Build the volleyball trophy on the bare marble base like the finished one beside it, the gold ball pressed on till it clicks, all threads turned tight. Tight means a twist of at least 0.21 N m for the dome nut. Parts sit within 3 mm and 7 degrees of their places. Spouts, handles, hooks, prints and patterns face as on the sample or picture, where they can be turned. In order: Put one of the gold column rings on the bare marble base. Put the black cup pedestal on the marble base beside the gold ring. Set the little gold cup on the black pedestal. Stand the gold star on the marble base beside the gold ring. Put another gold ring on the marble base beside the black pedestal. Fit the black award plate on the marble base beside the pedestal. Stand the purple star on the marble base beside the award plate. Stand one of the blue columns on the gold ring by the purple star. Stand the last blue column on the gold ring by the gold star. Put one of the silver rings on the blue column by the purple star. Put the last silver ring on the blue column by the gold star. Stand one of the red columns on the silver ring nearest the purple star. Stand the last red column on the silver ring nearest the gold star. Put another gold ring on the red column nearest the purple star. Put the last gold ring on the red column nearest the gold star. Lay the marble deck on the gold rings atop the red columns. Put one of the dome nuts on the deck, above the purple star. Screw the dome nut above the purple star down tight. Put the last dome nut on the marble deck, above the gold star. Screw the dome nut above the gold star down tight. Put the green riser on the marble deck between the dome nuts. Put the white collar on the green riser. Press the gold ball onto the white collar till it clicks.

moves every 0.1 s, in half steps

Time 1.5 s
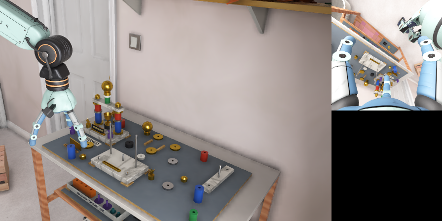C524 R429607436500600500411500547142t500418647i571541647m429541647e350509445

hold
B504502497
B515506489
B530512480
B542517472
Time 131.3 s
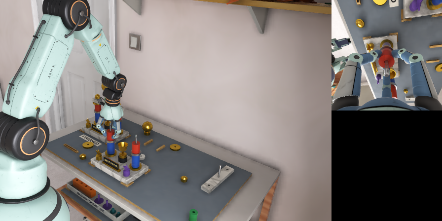C524 R450652523491599509596506527026t500479646i518511646m481511647e429522469

hold
Rt500511495i485493493m518491491
R500500500500502500500t500504499i495497498m506497498
Rt500499500i501500500m499500500
R500500500500502500500t500497500i502501500m497501500
Rt500495500i504502500m496502500
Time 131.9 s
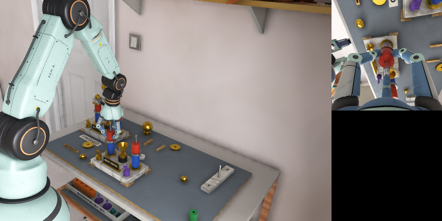C524 R450652523491599509597506525031t500477646i520511646m479512647e429522469

Rt500493500i506504500m494504499
Rt500495500i505503500m496503499
Rt500498500m498502500
R500486500
R500466500t500497500i503502500m498502500
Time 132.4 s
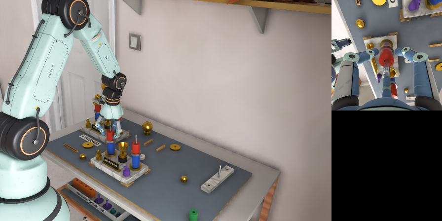C524 R450651523491599509597506525043t500471646i526515646m474515647e429522468

R509454516498500500500t500489500i509505500m491505500
R524450538t500490500
R547468554497500497500
R568496561
R583516556499500498500
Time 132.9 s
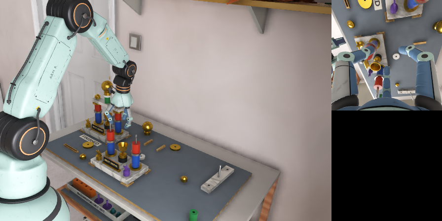C524 R461643535493600507597505525063t500460646i534520646m465520647e431524471

R590524548497500497500
R591526542497498495500
R594528538
R593528532499500496500
R594530528497500495500
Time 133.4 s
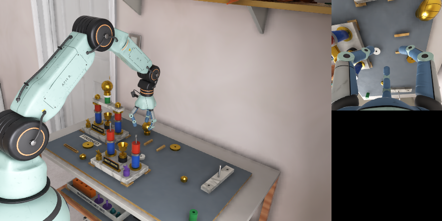C524 R487650545495600503597504526064t500460646i534520646m465520647e445539483

R597532525
R595534524499500496500
R594536520499500496500
R592540517497500495500
R587548514
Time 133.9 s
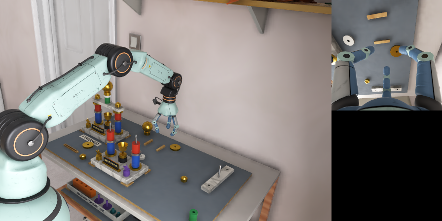C524 R513660551498600500597502526064t500460646i534520646m465520647e459562490

R580560508499500496500
R556558505499500496500
R526550502
R508532502
R502512500
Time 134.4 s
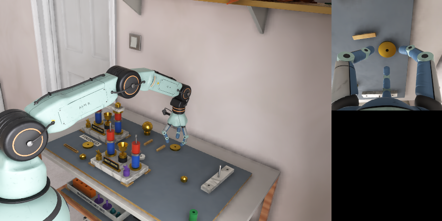C524 R523672551499600499597501526064t500460646i534520646m465520647e466582493

hold
hold
R500516502
R500532502
R500538500
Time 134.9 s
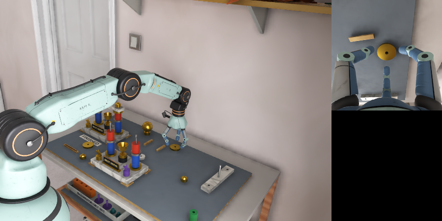C524 R523677552500600500597500526064t500460646i534520646m465520647e466584493

R500536500t500505500i496498500m505497500
R500522500
R500510500t500505500i496498500
Rt500505500i496498500m505497500
Rt500505500i496498500
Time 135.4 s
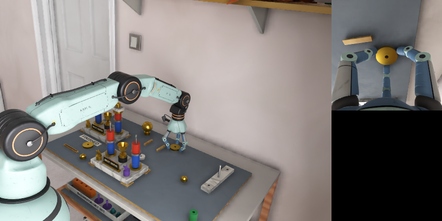C524 R523681551500600500597500526051t500467646i529517646m470517647e467587493

Rt500505500i496498500m505497500
Rt500505500i496498500m505497500
Rt500505500i496497500m505497500
R498502501t500501500i498498500m504498499
R498498501t500504498i494496498m508496497
R498480500t500506497i491494496m511494496
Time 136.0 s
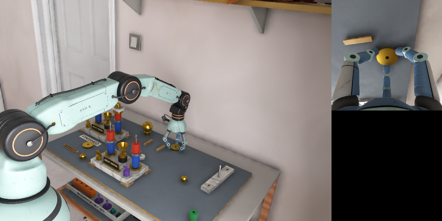C524 R523681552500600500597500526046t500471647i527516647m472516647e467587493

R497458495i492495497m509495497
R486436482i493497497m507496497
R473420467t500505499i493497498m507496498
R460418452
R450428441
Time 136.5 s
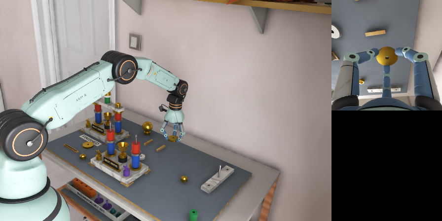C524 R518664545500600500597500526045t500471646i526515646m472516647e462564488

R445432436i494497498m507496498
R444436433
R442438431m506496498
R442442431
R442442431
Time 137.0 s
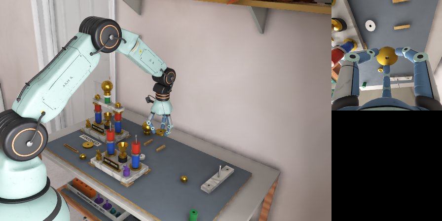C524 R502646527500600501597499526045t500471647i526515646m472516647e450537475

R442442431
R441444429
R439448428
R437456426
R440470431
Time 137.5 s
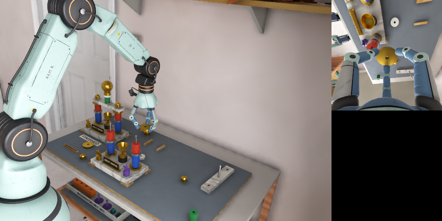C524 R485632507500600501597499526045t500471647i526515646m472516647e434519458

R458496451
R478518472
R492518490
R499506498
hold
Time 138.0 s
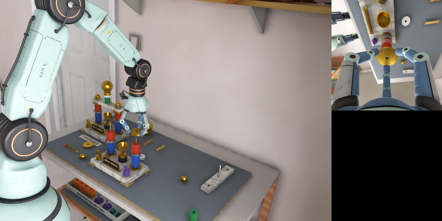C524 R479633500500600500597500526045t500471647i526515646m472516647e430516454

R500500500
hold
R500506502
R498512501
R498514501
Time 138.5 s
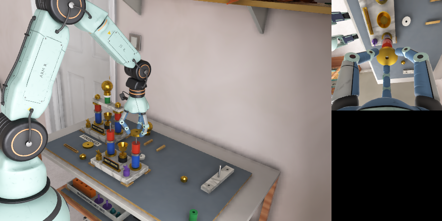C524 R479635500500600500597500526045t500471647i526515646m472516647e430516454

R500514500
R500510500
hold
hold
hold
R500510500
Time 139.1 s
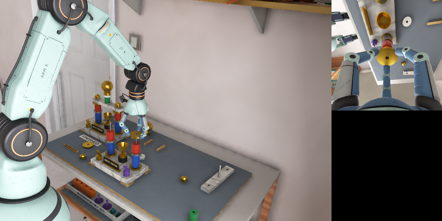C524 R479637500500600500597500526045t500471647i526515646m472516647e431517455

R500522500
R500532500
R500534500i494498498
R500528500
R500518500
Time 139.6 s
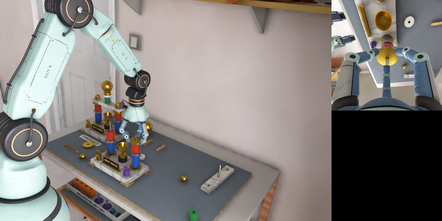C524 R479644500500600500597500526045t500471647i526515646m472516647e434519458

hold
R498502500
hold
hold
Rt500503499i495498499m505497499
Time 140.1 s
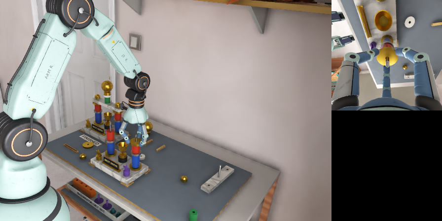C524 R478645500500600500597500526045t500471646i526516646m472516647e435519459

R500500500500502500500t500501500i498499500m502499500
Rt500499500i501500500m499500500
Rt500497500i503501500m497501500
Rt500495500i504503500m496502500
Rt500491500i506504500m494504500
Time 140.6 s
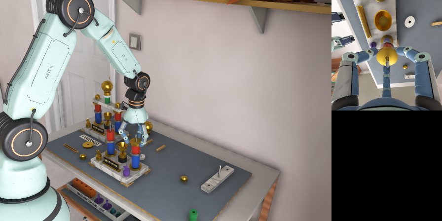C524 R478645500500600500597500525053t500467647i530518647m468518647e435519459

Rt500493500i504502500m497502500
R500486500
R500466500t500498500i502501500m499501500
R483448510
R461438528t500499500
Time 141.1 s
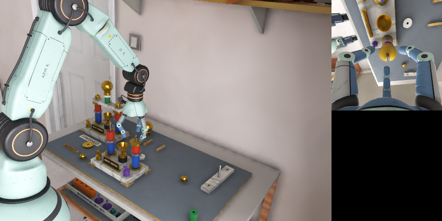C524 R476637502500600500597500525063t500461647i534520647m465520647e431517456

R439448543
R424470554
R418486559
R416494561
R416502563
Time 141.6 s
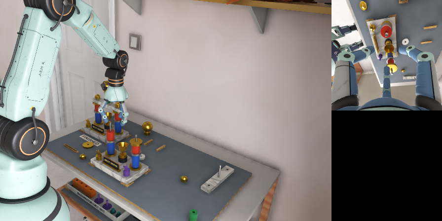C524 R455630517501600499597500525063t500460647i534520647m465520647e423515456

R416506563
R418512561500498500500
R418518561
R420526561
R424534560501500502500
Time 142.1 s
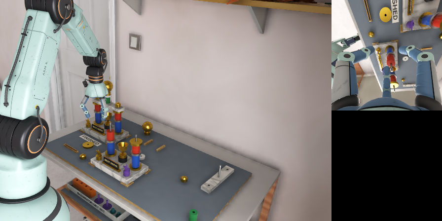C524 R432635534501600499597499526063t500460647i534520647m465520647e418518466

R432548556
R438564553
R453578544
R468590534
R481598520
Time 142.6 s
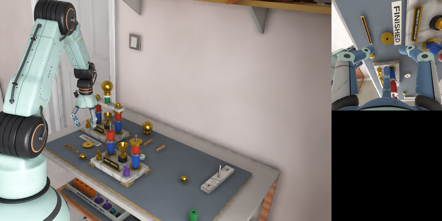C524 R419656546500600499597500526063t500460647i534520647m465520647e415529484

R489598512
R495584505
R500564502
R502536500
hold
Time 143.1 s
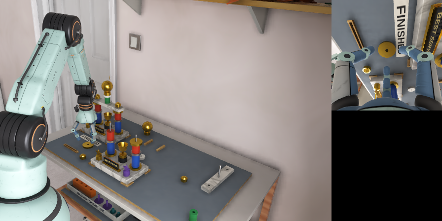C524 R418673548500600499597500526063t500460647i534520647m465520647e416540496

hold
R500516500
R500532500
R500538500
R500534500t500505500i496497500m505497500
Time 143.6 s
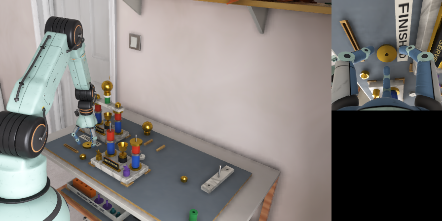C524 R418679547500600499597500526063t500460647i534520647m465520647e416544498

R500524500
Rt500505500i496497500m505497500
R500504500t500505500i496498500m505497500
Rt500505500i496498500
Rt500505500i496498500m505497500
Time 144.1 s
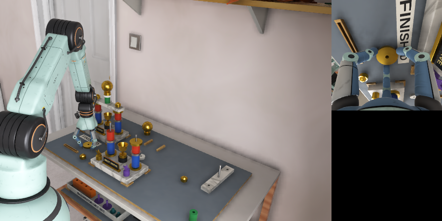C524 R418681547501600499597500526050t500469647i529516647m469517647e416546500

Rt500505500i496498500
Rt500501500i499500500m506497500
R498502501t500499500
R498500501
Rm506497499
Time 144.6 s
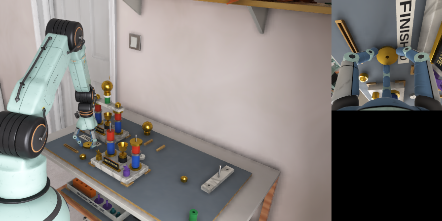C524 R418681547501600499597500526048t500469647i528517647m472516647e416545500

R500498502t500502499i498498499m503499499
R500482500t500506498i494496498m507496497
R500462500t500509497i489494496m510494496
R503436497t500508498i490495497m509495497
R508414494500498500500t500507498i491496497m508496497
